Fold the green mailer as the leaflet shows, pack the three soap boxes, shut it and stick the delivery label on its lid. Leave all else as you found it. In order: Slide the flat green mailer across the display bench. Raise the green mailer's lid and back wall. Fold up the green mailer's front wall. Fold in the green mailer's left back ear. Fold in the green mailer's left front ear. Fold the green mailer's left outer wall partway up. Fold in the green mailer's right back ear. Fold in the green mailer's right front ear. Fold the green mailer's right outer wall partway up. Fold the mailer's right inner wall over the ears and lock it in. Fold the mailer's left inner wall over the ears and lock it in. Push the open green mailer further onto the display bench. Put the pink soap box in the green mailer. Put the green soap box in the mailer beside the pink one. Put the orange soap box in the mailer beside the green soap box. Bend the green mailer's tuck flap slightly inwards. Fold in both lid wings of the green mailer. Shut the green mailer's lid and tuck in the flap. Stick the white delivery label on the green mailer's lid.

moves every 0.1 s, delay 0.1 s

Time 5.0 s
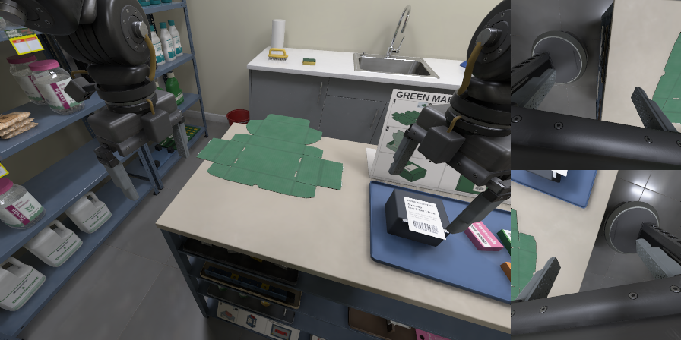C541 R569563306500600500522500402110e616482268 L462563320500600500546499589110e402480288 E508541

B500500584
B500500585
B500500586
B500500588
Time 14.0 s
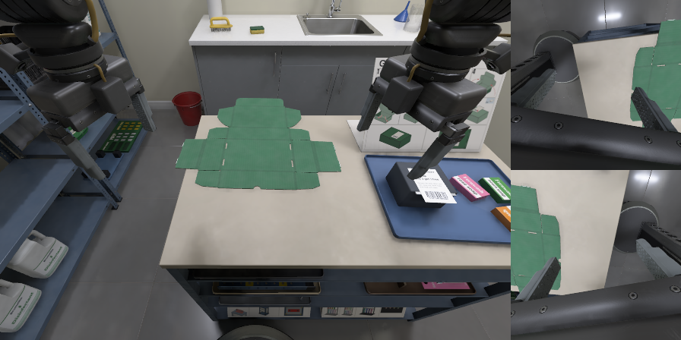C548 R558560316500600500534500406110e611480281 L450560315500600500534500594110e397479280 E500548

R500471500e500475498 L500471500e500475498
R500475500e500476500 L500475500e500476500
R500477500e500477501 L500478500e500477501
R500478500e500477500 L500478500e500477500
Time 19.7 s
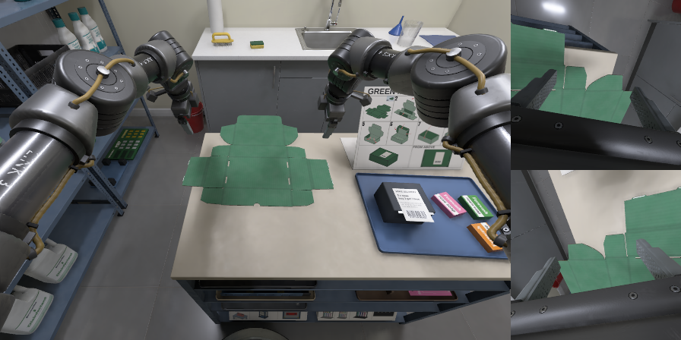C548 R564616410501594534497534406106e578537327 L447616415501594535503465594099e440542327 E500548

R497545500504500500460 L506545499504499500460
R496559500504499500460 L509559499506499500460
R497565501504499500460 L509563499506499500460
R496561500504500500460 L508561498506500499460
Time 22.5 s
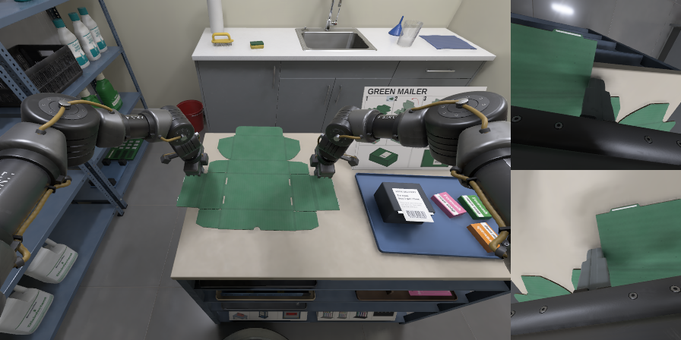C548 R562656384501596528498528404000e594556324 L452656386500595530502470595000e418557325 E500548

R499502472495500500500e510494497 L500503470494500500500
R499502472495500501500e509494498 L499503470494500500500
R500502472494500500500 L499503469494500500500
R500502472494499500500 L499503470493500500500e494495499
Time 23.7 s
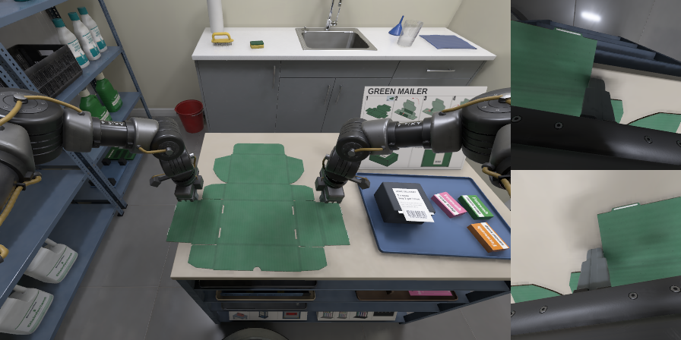C548 R561656355500599513499513401000e604552321 L452656357500599514501486599000e407553322 E500548

R500501472e507498497 L500503469498499500500
R500501472 L500503469497499500500
R500501473 L500503470
R500501473 L499503470e496500498
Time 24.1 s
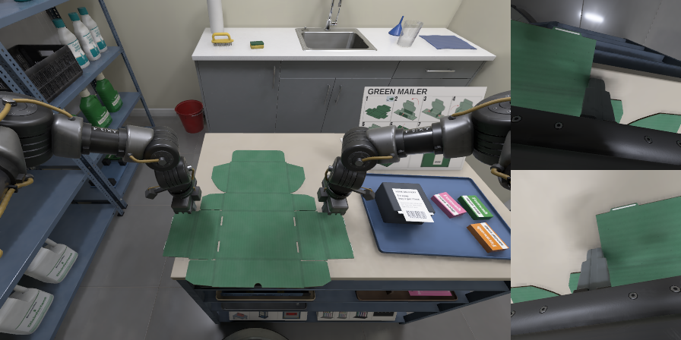C548 R562657345500599512499512401000e608552320 L452657346500599513500487599000e404554321 E500548

R499501474 L499503471498500500500
R499501475498500500500 L499503471
R499501476 L499503473498500500500
R499501477 L500503475
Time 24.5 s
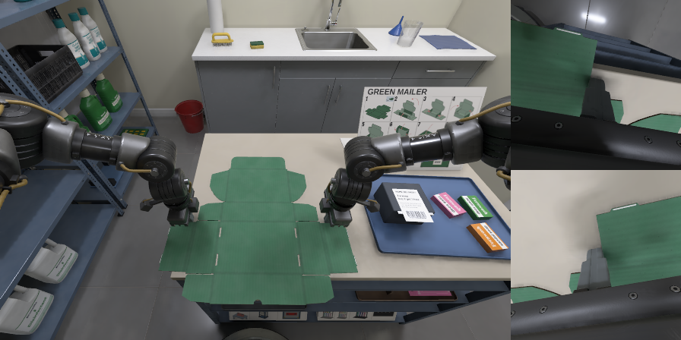C548 R561657334500599511499511401000e611553318 L451657335500599513500487599000e401554319 E500548

R499501480 L500503477
R500501483 L500503480
R500501485500499500500 L499503483498500500500
R500501489 L499503486
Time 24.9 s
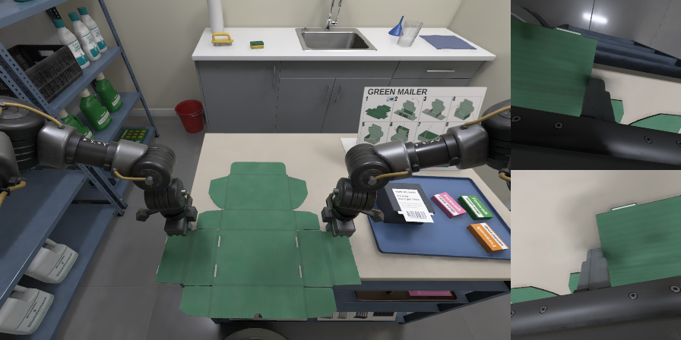C548 R561657328500599511499511401000e612554317 L452657329500599512500488599000e400555319 E500548

R500501492 L499503489
hold
L500503495
hold
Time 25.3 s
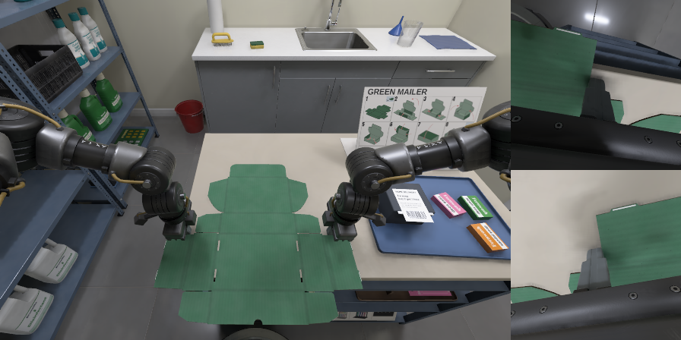C548 R561657326500599511500511401000e612554317 L451657327500599512500488599000e400555319 E500548

hold
R500498499 L500499496
R500493499e501493501 L500494497
R500484501e500485501 L500486500
R499477502 L500478503
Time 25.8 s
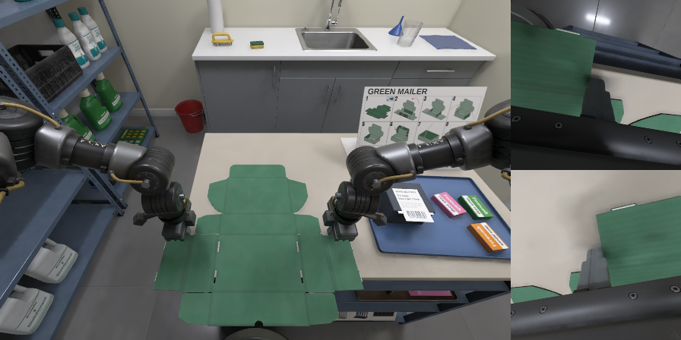C548 R561655326500599511500511401000e612553317 L451655326500599511500489599000e400554319 E500548

R500474503 L500474503
R500475502 L500475502e501476500
R500480502 L500480501e501481500
R500487501 L501486501
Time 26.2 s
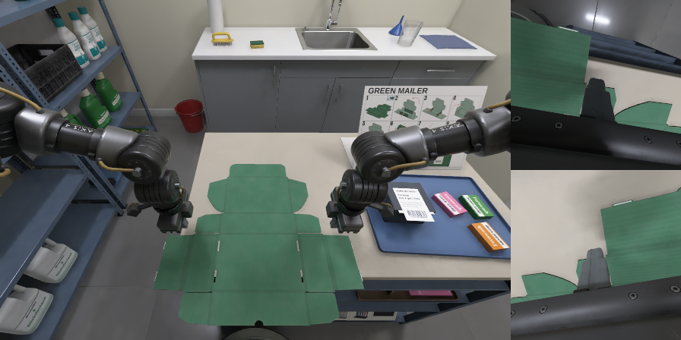C548 R562645327500599511500511401000e613545317 L451645327500599511500489599000e399547319 E500548

R500494501 L500493501
hold
hold
hold
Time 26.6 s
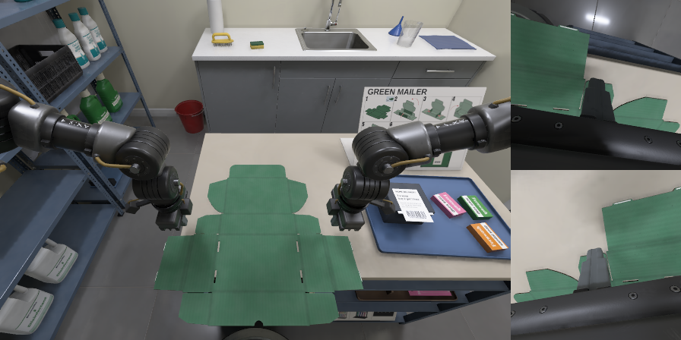C548 R561644327500599511500511401000e613543317 L451644327500599511500489599000e399544319 E500548

hold
B496500500
B485500500
R500499499 B470500500
B456500501
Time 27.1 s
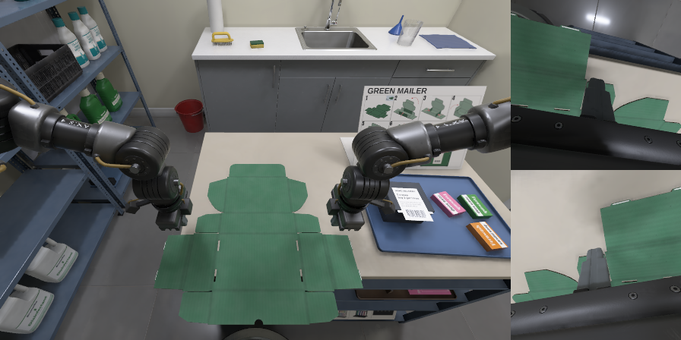C548 R561644326500599510500510401000e613543315 L451644327500599510500490599000e399544317 E500548

B447500501
B443500501
B445500500
B455500500
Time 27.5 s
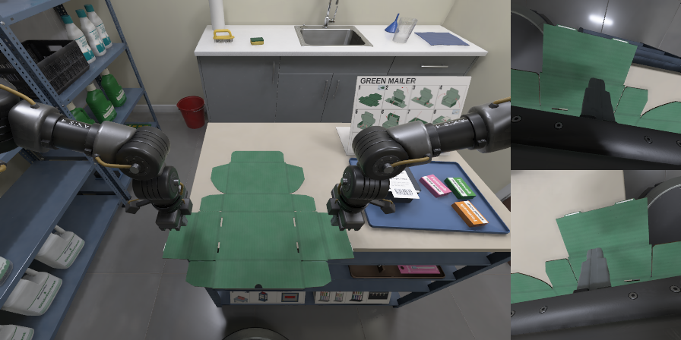C548 R561643327500599511500511401000e613543318 L451644327500599511500489599000e399544319 E500548

B468500500
B483500500
hold
hold
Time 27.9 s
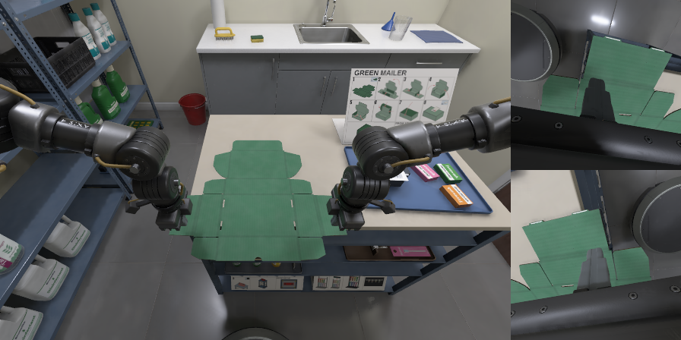C548 R561643328500599511500511401000e613543318 L451644328500599511500489599000e399544320 E500548

hold
hold
hold
hold
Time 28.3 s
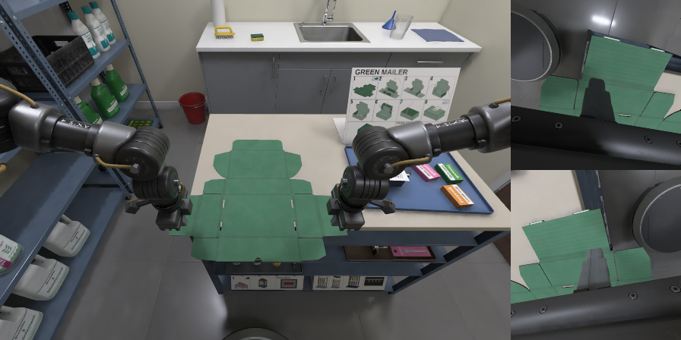C548 R561644327500599511500511401000e613543317 L451644327500599510500490599000e399544319 E500548

hold
hold
R498496501500500500540 L500494501
R495492501500500501540 L500488501
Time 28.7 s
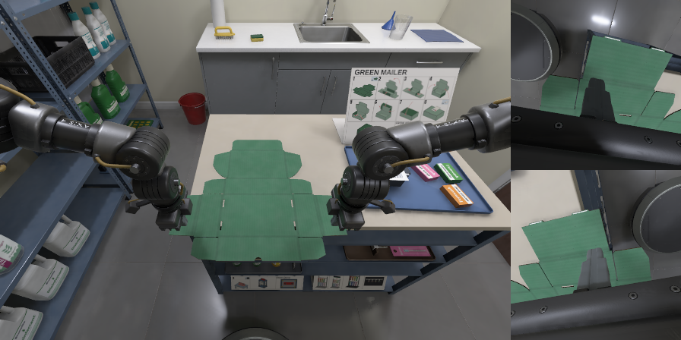C548 R561643327500599511500511401000e613542317 L451644327500599510500490599000e399544318 E500548

R485490503499500504540 L500480504502503500500
R474493506498500507540 L499477510504506499500
R457499511497499511540 L498476521506511498500
R443505515497499515540 L497478530508515497500
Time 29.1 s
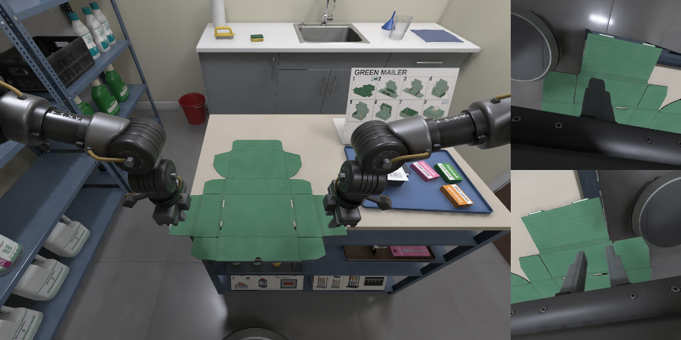C548 R556641329496599509499509400035e612542318 L451637329501599513504487599000e397540318 E500548

R432511517496499518540e480524511 L497483537511520497500
R429515518496499519540 L497487541513522497500
R433518517496499518532 L497490543513523497500
R442521514497499516500e477533507 L497491543513523496500e478504486
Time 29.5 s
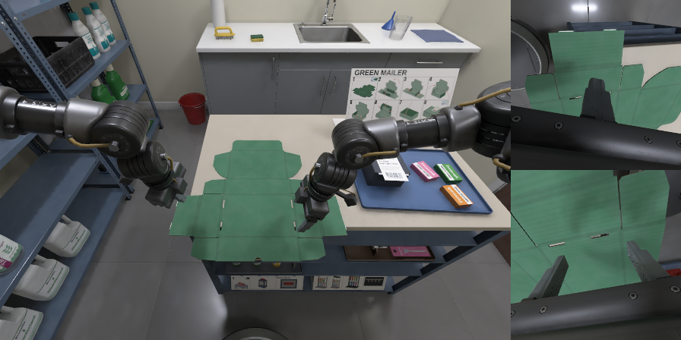C548 R533645334475597504499504400092e604550321 L451631342509597524526474593000e390538314 E500548

R457522511498500512500 L497490544514524496500
R471522507499500508500 L497490544514524496500
R486518504499500505500 L497490543513524496500
R494515501 L497490544514524496500
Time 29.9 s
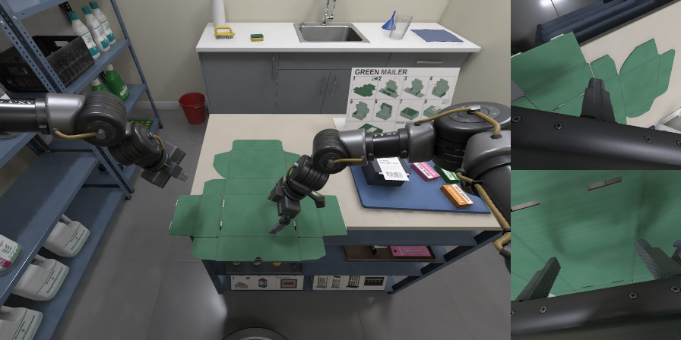C548 R515652339460591500500500400110e596561323 L449627359523591535551458575000e383539309 E500548

R500510501 L497489544514524496500
R501507499501500500500 L497489544514524496500
R501506499502500499500 L497490544514523496500e502506502
R501505499505500499500 L497492545514523496500
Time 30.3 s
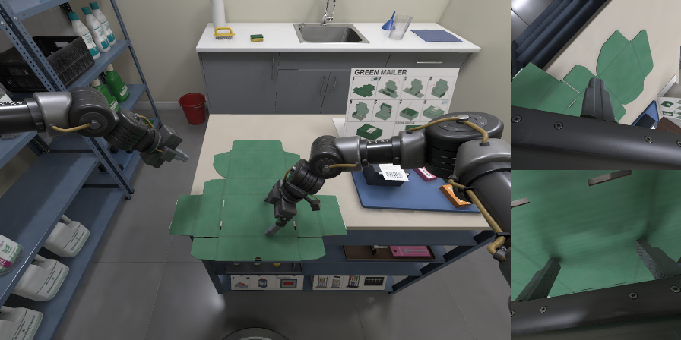C548 R513655340457590500500500400110e596564323 L448622376539582541569444547000e379543307 E500548

R501504499510500499500 L499491545513523496500
R501502499515500500500 L501491543512521496500
R501501499520500500500 L506491542510517497500
R501501499523500499500e507508496 L511493541507513498500
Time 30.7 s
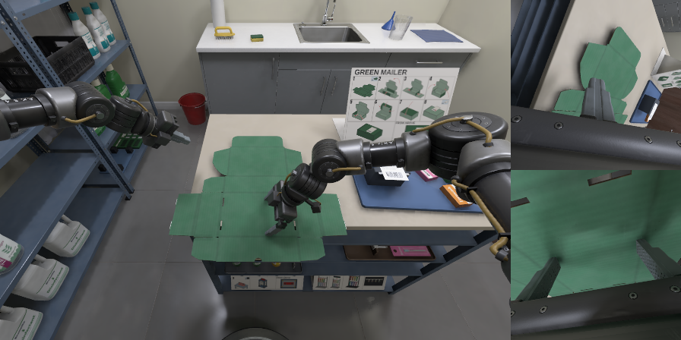C548 R513654339457590510500511401110e598564323 L447619392555573540575435515000e384545310 E500548

R501501498524500499500 L519492540504508499500
R501501499524500499500 L523494537502504499500
R501502499522500500500 L524494534
R501502500519501500500e505522492 L521495529
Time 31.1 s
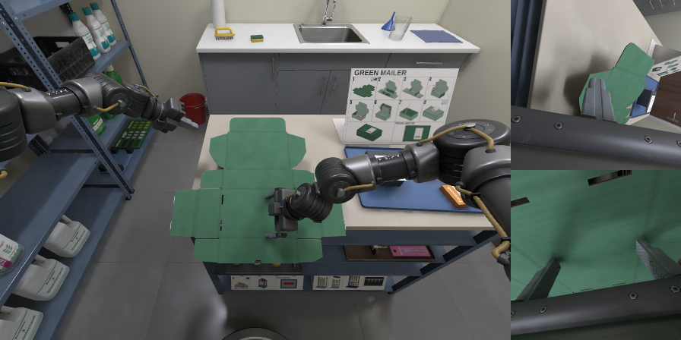C548 R513653338457583536500539408110e601568321 L453616407562569537574433500000e399549319 E500548

R501503500514501500500 L516497522
R501504501510501499500 L510499515
L505500509
R501505503503500499500
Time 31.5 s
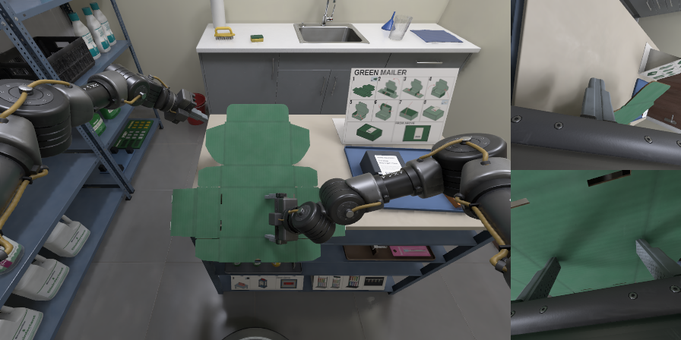C548 R513651337457574551500557418110e603573319 L460614416562569537574433500000e412551325 E500548

hold
hold
hold
hold
hold
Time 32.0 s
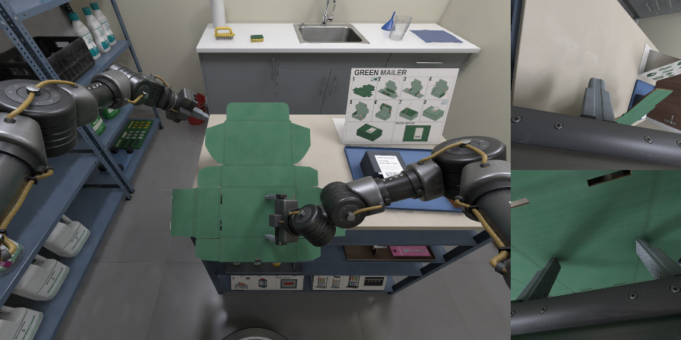C548 R513651337457574552500558419110e603574319 L460614416562569537574433500000e414551325 E500548

L500502502
L500502503
hold
hold
hold
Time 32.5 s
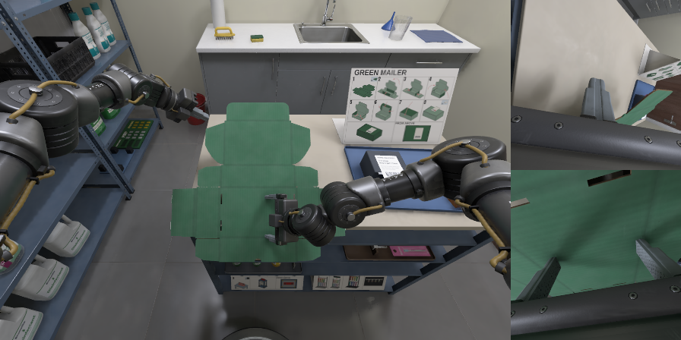C548 R513651337457574552500558418110e603574319 L460614417562569537574433500000e414552325 E500548

L504502502
L509502502
L518503504
L525504505
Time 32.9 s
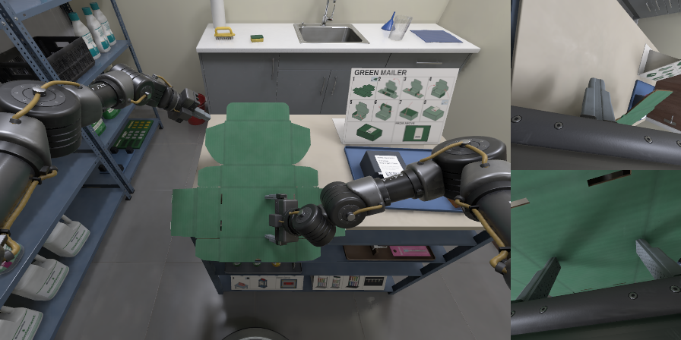C548 R513651337457574552500558418110e604574319 L462614417562569537574433500000e415552325 E500548

L533506506
L537507506
L536506506
L531505506
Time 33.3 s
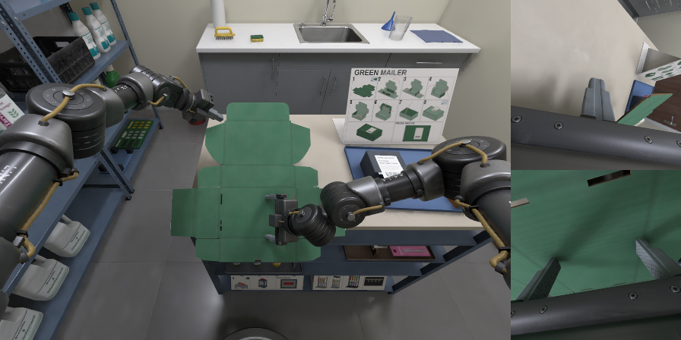C548 R513651337457574552500558418110e603574319 L476616419562569537574433500000e427555327 E500548

L523504505
L515503503
R501506504499500499500 L507498501
R501507504497500499500 L503493498
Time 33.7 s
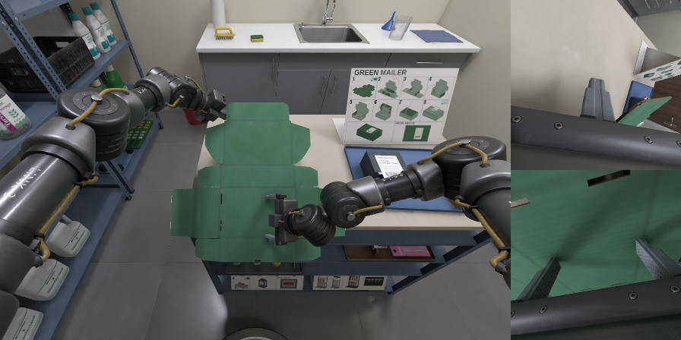C548 R513651337457574552500557418110e603574319 L483617419562569537574433500000e433556328 E500548

R501508505494500499500 L500486495499501499500
R500508505491500499500 L500480491499502498500
R500510505487500499500 L500477488498502497500
R501510505485500499500 L500477484497503496500
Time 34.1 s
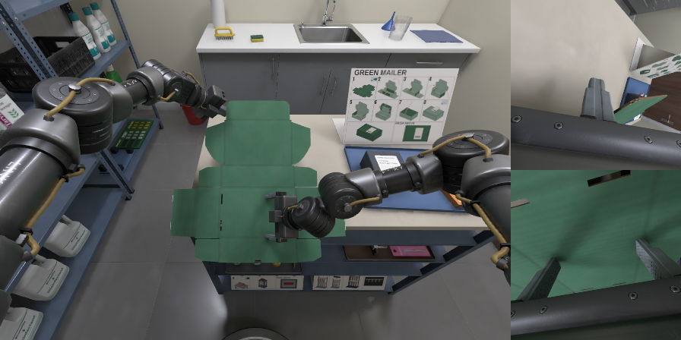C548 R513652338457579544500549413109e603571320 L483611417564568536573432500000e428552328 E500548

R501511505483500499500 L500478480496503495500
R501512505482500499500 L500480475496504495500
R501512504481500499500e489493505 L501482470496504496500
R501513504481500499500e488495505 L501485465495505497500
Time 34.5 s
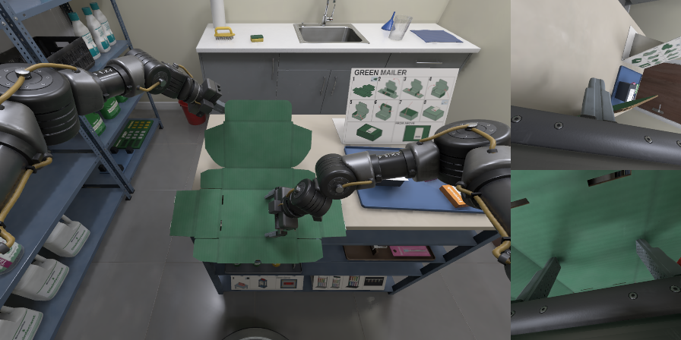C548 R513654339457588522500524403110e600566322 L483602406569565530569427500000e413544325 E500548

R501513503481500499500 L500489461494506498500
R501513502482500499500 L500491457494506499500e471485488
R501511501487500499500 L500491456494506500500
R501510501493500499500 L500489455495506501500
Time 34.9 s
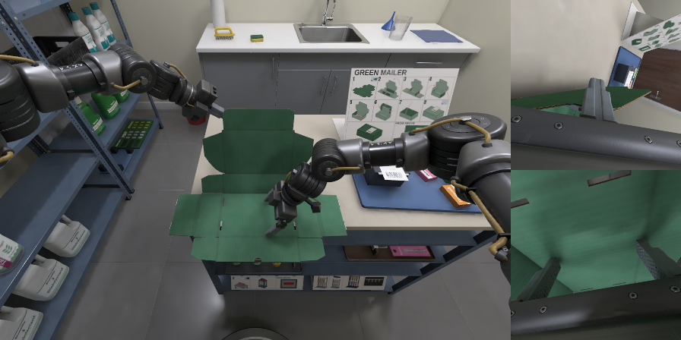C548 R513655339457590502500502400110e597565323 L483598392572566522567426500000e404540321 E500548

R501509501497500499500 L501489456495506501500
L501491458495506501500
L501493465495505501500
L501496473496504500500
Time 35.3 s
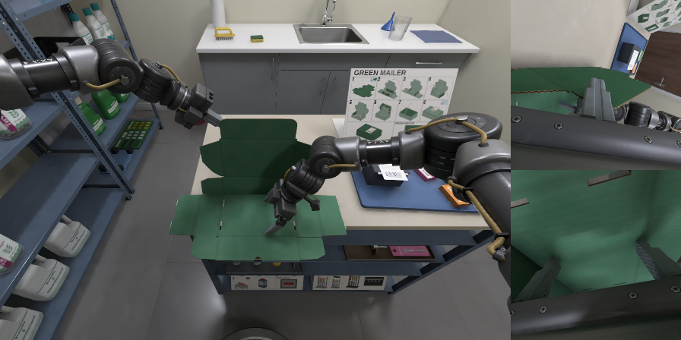C548 R513656340457590500500500400109e596565324 L483593374572568512569427500000e394534316 E500548

L501498485497502500500
hold
L500501501
hold
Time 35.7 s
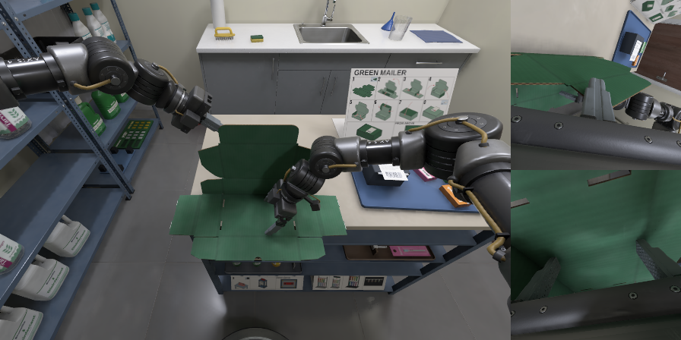C548 R513656340457590500500500400109e596565324 L484592369573568509569427500000e392534315 E500548

hold
hold
hold
L500502503
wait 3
L500503509501499500500
L499506518
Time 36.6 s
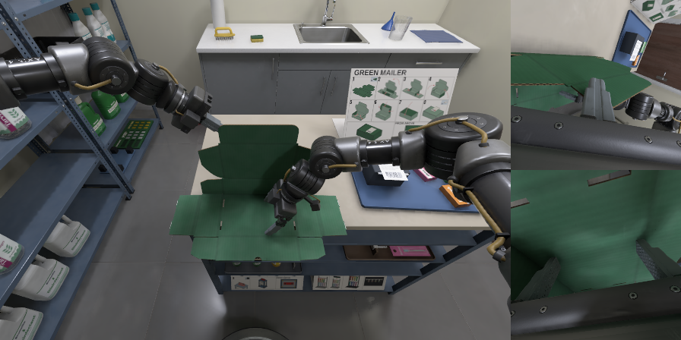C548 R513656340457590500500500400109e596565324 L484593370573568509569427500000e392534315 E500548

L499510532503497500500
L499514544504495499500
L500520555506494499500
L499525561506493499500
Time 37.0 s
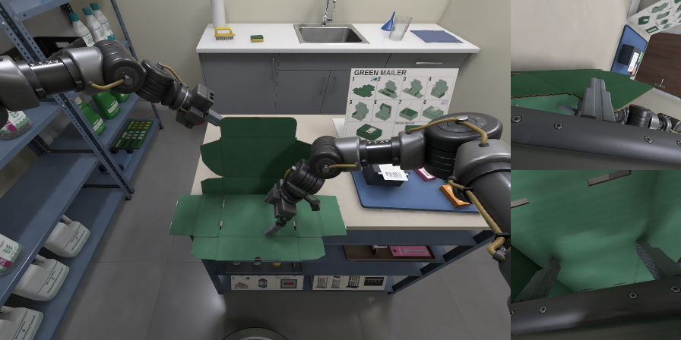C548 R513656340457590500500500400109e596565324 L483596382572567515568427500000e396536318 E500548

L499532563507492500500
L500537561507492501500
L500538554506494503500
L500535545505495503500
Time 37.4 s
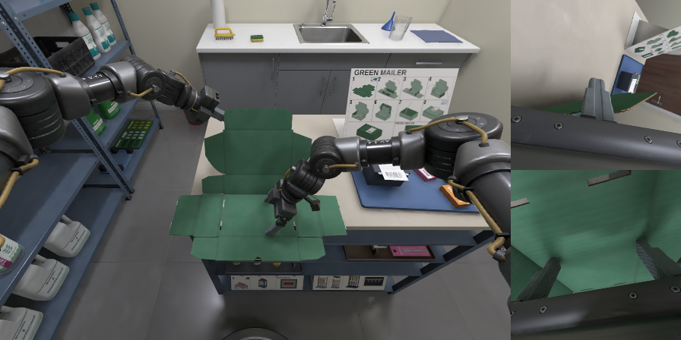C548 R513656340457590500500500400109e596565324 L483608404570566527568427500000e410546324 E500548

R502505501 L501528533504496503500
R505501501 L501520522
R513496502 L500511512
R524491502498500501500 L500505505501499501500
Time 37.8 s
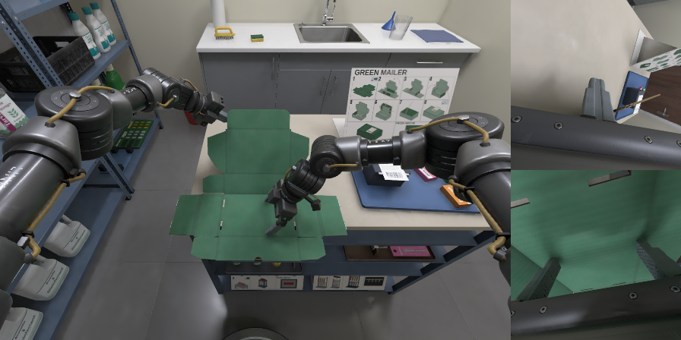C548 R514655339457590499500499400110e596564323 L483617415567567532570429500000e427555327 E500548

R538488503499500502500
R551490503500500503500e546489482
R561493505501500503500e551490477
R565497506501500504500e551492473
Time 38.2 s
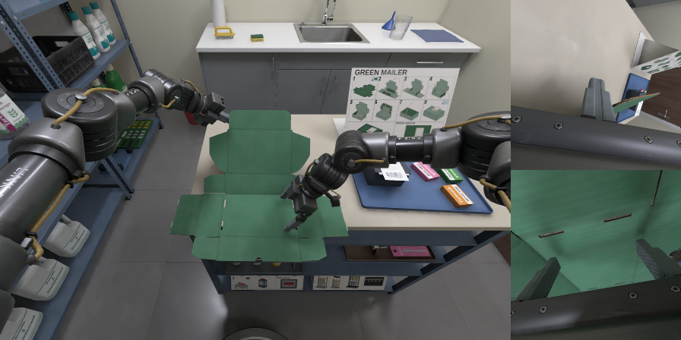C548 R529652341455589499500498400110e608561319 L483617415567567533571429500000e429556327 E500548

R563500506501500503500
R557503505501500503500
R546507503
R533511502500500502500
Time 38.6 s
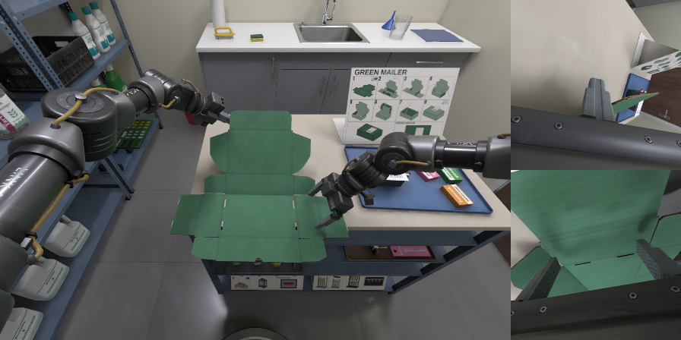C548 R552652343451587500500500400110e626559309 L483618415567567533571430500000e428556327 E500548

R518512502
R508512501
R502509501
R500507500
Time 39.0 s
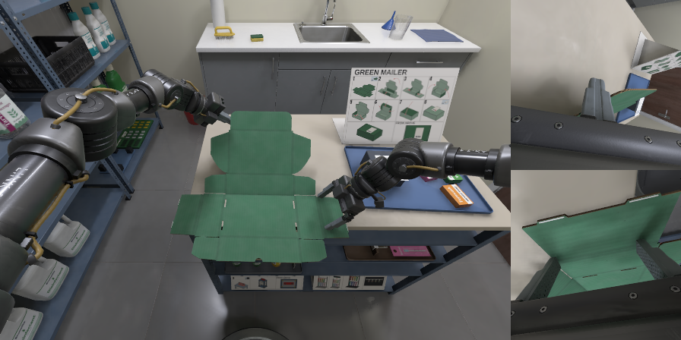C548 R559655344450586500500500400110e630561305 L483618415567567533571430500000e428556327 E500548

hold
hold
R500507499
hold
